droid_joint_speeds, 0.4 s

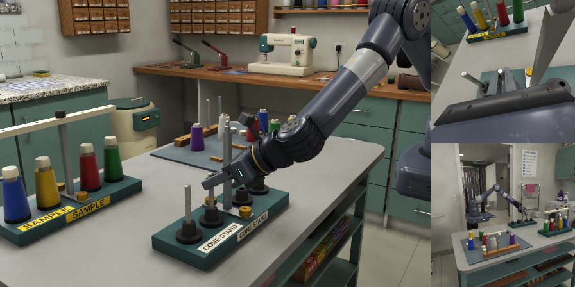R joints -69 63 62 -77 46 110, 451 573 931, 83 19 -53, 22 -98 0, 10. Torso joints 522. Base. Camera -32 1207 1274, 56 -77 -31, -81 -59 -1

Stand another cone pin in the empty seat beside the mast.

[0.00, 0.00, 0.01, -0.01, 0.00, 0.01, 0.80, 0.000, 0.000, 0.000, 0.000]
